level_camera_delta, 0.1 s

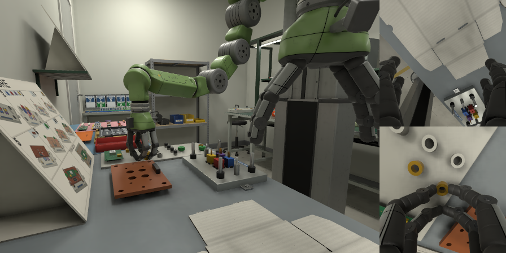R -159 206 666, 0 100 0, 80 0 -60, 13, tips 18 -15 146, 18 14 145, -18 5 142, -18 -6 142. L 164 55 272, 0 100 0, -98 0 19, 126, tips 18 74 147, 18 -74 147, -18 -74 147, -18 74 147. Base. Camera 228, 0 16 99, 100 1 0

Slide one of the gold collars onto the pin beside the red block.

R501498499500500500487t500519491i500474488m500483491r500517491 L500500500
